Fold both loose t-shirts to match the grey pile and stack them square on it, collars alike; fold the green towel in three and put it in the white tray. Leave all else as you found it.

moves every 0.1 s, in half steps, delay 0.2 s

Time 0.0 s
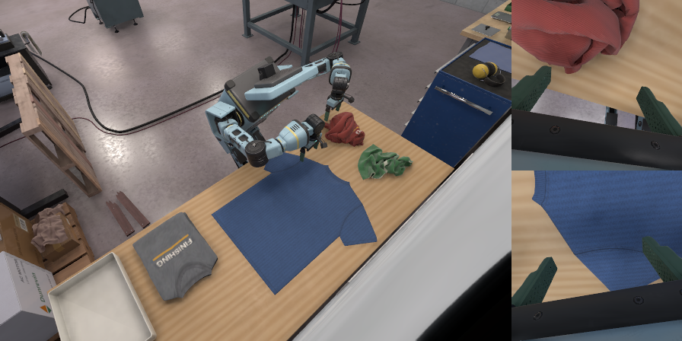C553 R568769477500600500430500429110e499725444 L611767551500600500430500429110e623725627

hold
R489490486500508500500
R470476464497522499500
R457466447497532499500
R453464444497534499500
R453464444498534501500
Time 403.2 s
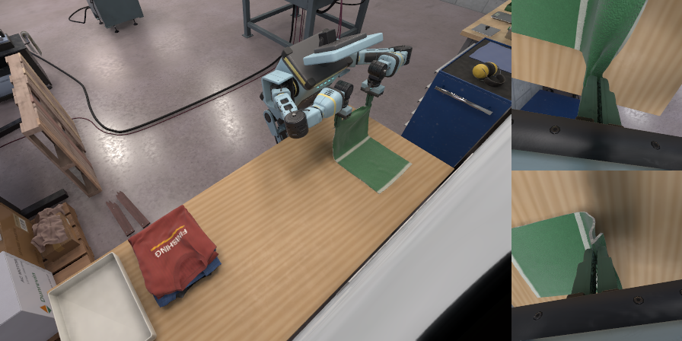C553 R606749509506600493438509578004e544702465 L658749551506600494438509578003e710707607

R473540532511500510500 L474542533511500510500
R473540532511500510500 L474540533510500508500
R474540533510500508500 L474540533510500508500e503520505
R474540533510500508500 L473540532510500508500e501518502
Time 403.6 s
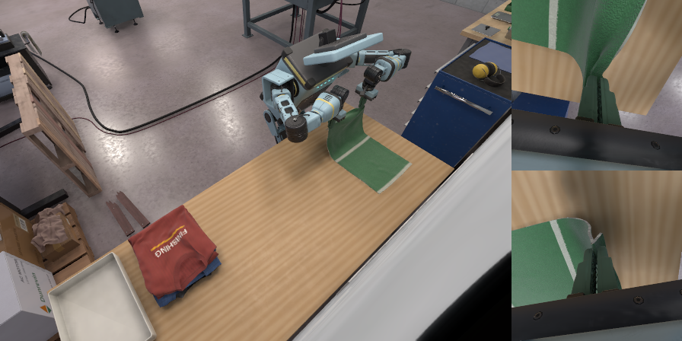C553 R600758516499600501438499578004e544708464 L653758558499600501438498578003e711712607

R480530524509500506500 L480530524509500506500
R490514511 L490514511
hold
L500498500
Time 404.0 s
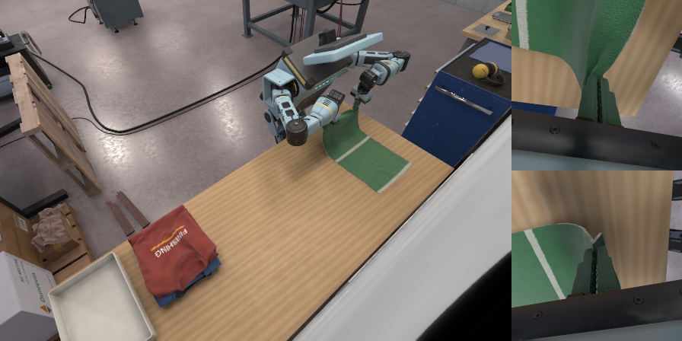C553 R596765522495600507438491578004e545713464 L648765564495600507438491578003e711716608

hold
hold
L500500500
hold
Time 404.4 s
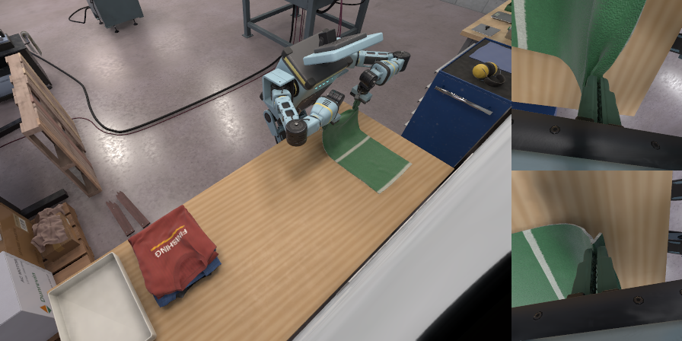C553 R596765522495600507438491578004e545714464 L648765564495600507438491578003e711717608

hold
B507500500
B518500500
L502502496501500502500 B526500500
B523500500
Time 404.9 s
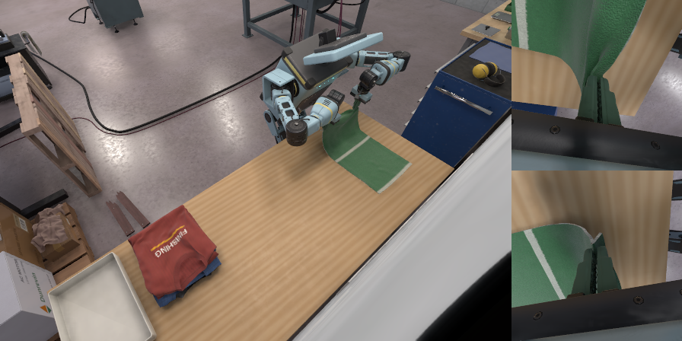C553 R596765521495600507438492578004e545714463 L648765563495600507438491578003e712717607

hold
hold
hold
hold
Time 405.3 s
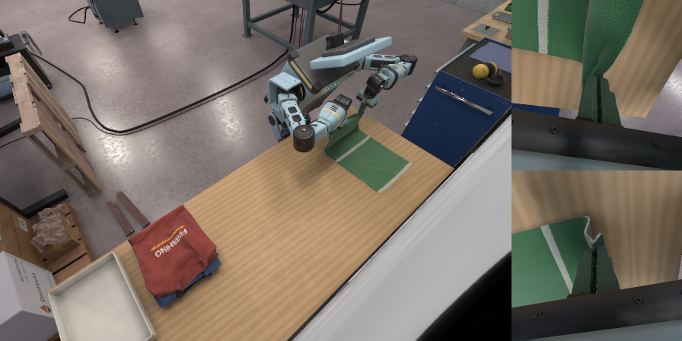C553 R602766514494600508438490578004e551714456 L654765555494599508438490578003e717717600

hold
hold
hold
hold
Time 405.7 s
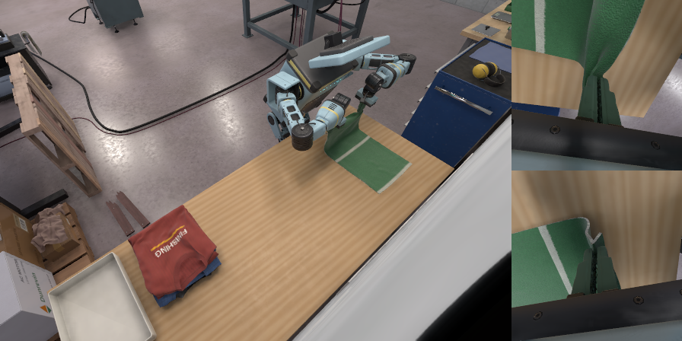C553 R602765515495600507438491578004e550714457 L654765556494600508438490578003e717717601

hold
L502500499
L500500500
R504504495501500502500 L504504495501500502500
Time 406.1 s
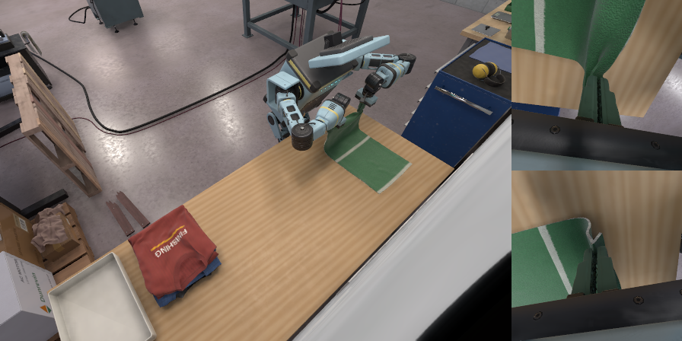C553 R601765515495600507438491578004e550714457 L653765557494600508438490578003e717717601

R510510486505500504500 L512512485505500504500
R517516478509500506500 L518518477509500506500
R519518474510500508500 L519520474509500506500
R521520473509500506500 L520520476509500506500
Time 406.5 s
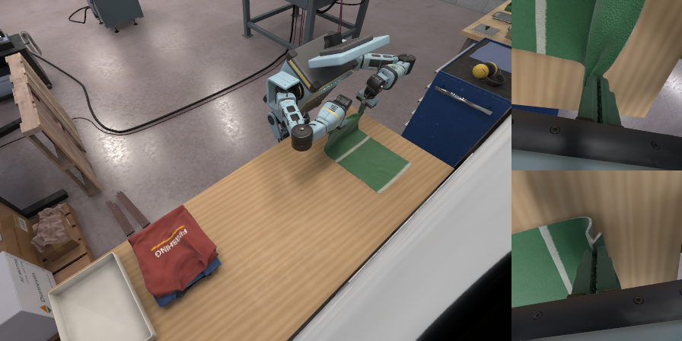C553 R603767513493599509438488578004e550715457 L655766555492599510438487578003e717718601

R520518476507500507500 L520518476506502506500
R520518476510500508500 L520520476507502507500
R520520476510500508500 L520522476510500508500
R520524476513500509500 L522524474513500509500
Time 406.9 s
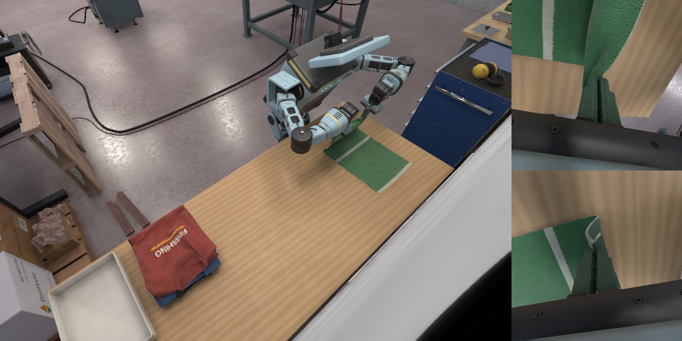C553 R607771508487598516439480577004e550719456 L659770549487598515440480577003e716721599

R521524477514500510500 L520524476514500510500
R520524476514500510500 L520524476514500510500
R520522476512500511500 L521524477513500509500
R520522476512500511500 L521524477513500509500
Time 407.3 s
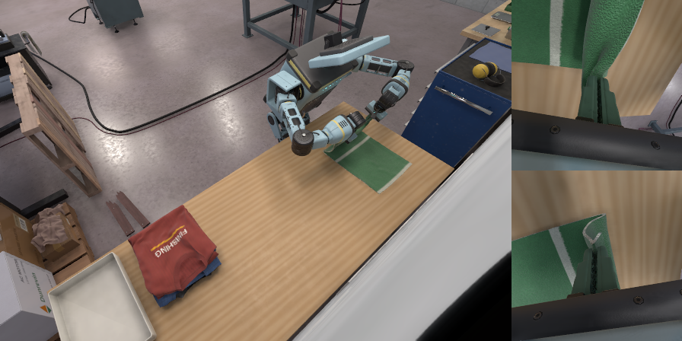C553 R611776502481595525441468574004e552723457 L663776543480595525441468575003e715725596

R521522477513500509500 L520522476512500511500
R519524478513500509500 L518524477512500511500
R517528478514500510500 L518528479514500510500
R516530480515500512500 L516530480514500510500e486514471
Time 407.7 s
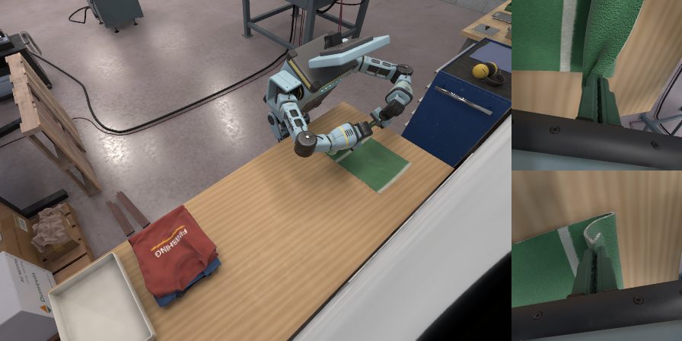C553 R616780497474591534444458571004e556727458 L668780538473590533444457571003e714729591

R516530480515500512500 L514530481515500512500e486514471
R517530482515500512500 L516530480515500512500
R516530480513500513500 L516530480515500512500
R516528480515500512500 L516530480514500510500
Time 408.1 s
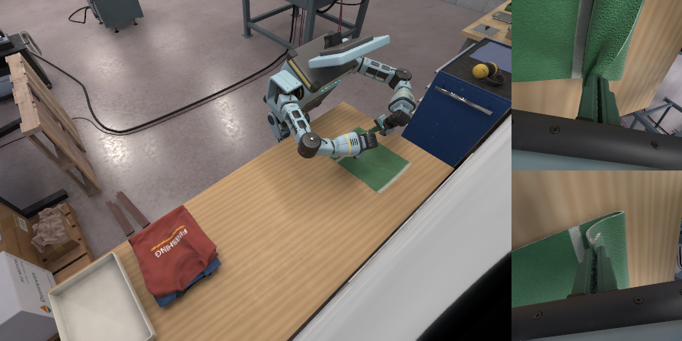C553 R619787492466584543448445565004e561732460 L671787534466584543449445566003e711732585

R516530480515500512500 L515532483515500509500
R512526485511500510500 L512524485513500509500e479506466
R507512493 L506512491
hold
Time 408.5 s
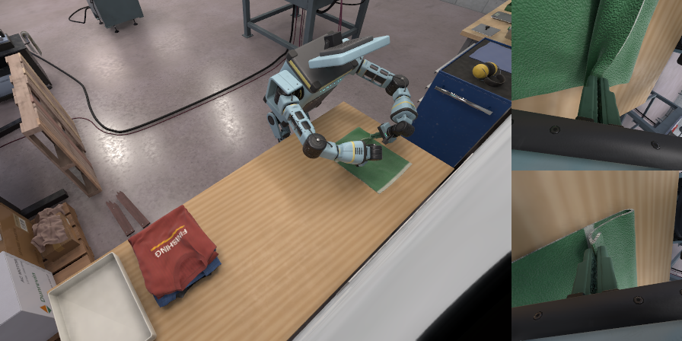C553 R622793488459575552454434559004e569737464 L674793529459575552453434559003e706737578

hold
hold
hold
hold
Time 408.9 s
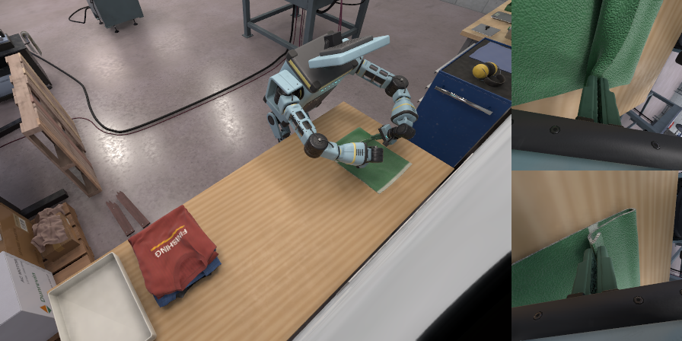C553 R623794488459575552454433559004e571738465 L675794529459574553454433558003e704737575

hold
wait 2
R501500497503500501500 L502500499501500502500
R503504493506500506500e516496506 L506504494505500504500
R508510490510498508500e530496514 L508510490509500506500e483502473
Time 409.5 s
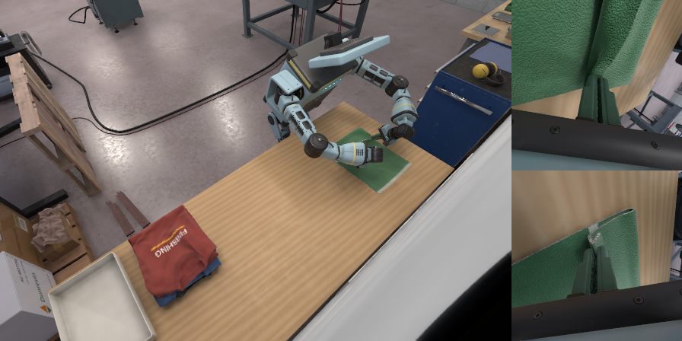C553 R623794488459574552454433558004e571738465 L675794529459574553454433558003e704737575

R512512485511498510500e536500520 L511512488513500509500e473500465
R510508486510500508500e534502521 L511508488510500508500e474502467
R505504492 L506504491506500506500e483502480
hold
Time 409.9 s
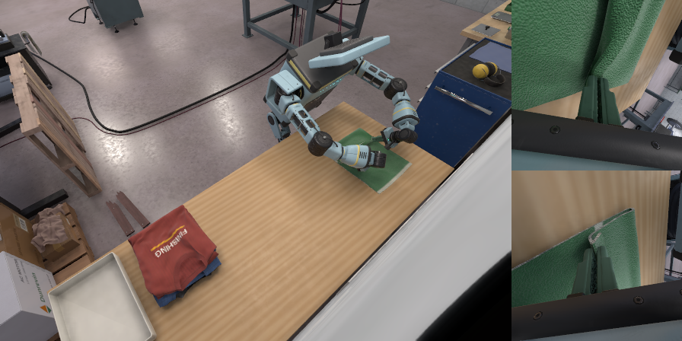C553 R625796485454568557457427553004e576738468 L677796526455568557457427554003e701737571

hold
hold
hold
R500500500501500502500
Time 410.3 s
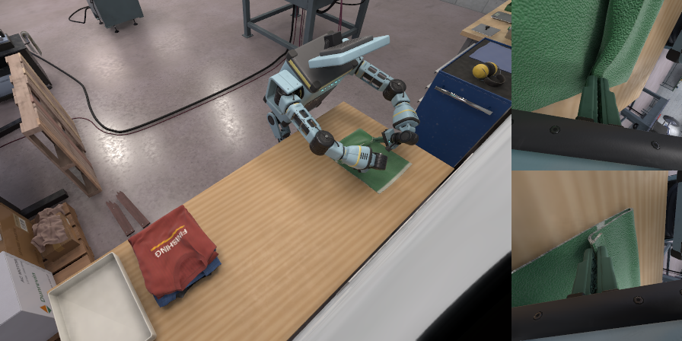C553 R625796485454567558458426553004e578738469 L677796526454567558459426553003e699738568

hold
L498500501
hold
hold
hold
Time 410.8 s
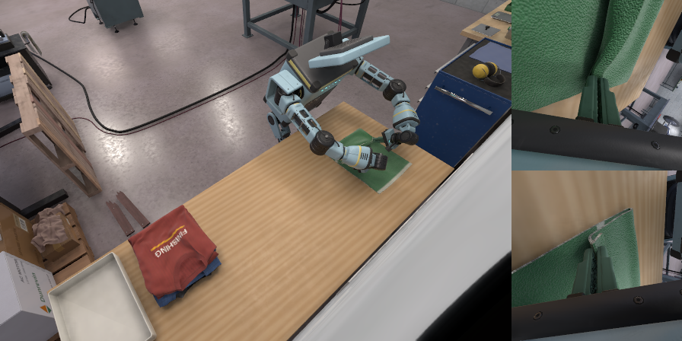C553 R625796485454567558459426552004e579738469 L677796526454567558459426552003e699738568

R503498498502500499532 L503496498500500500534
R506494494e508488502 L507492496e497488492
R507492493500500500500e511482502 L507492493e495484489
R508492490e511484502 L506492491e495486489
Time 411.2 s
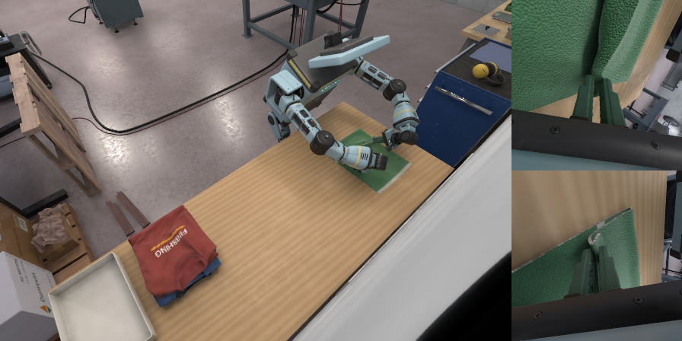C553 R625796484454567559458425552016e579738469 L678796526454567558458426552017e699738568

R507492493 L506492491e494492490
R508488490 L510490489
R510488489 L510490489
R510492489 L508490490
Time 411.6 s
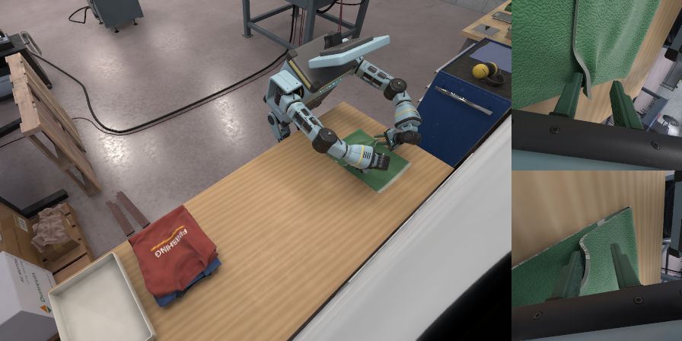C553 R627794482454567558458425552036e581735470 L679794524454567558458426553037e698735566

R508490490499500498500 L507488489499500498500
R507490489496500498500 L508490490498500497500
R507490489496500498500 L508490490496500498500
R508488490496500498500 L508488490496500498500
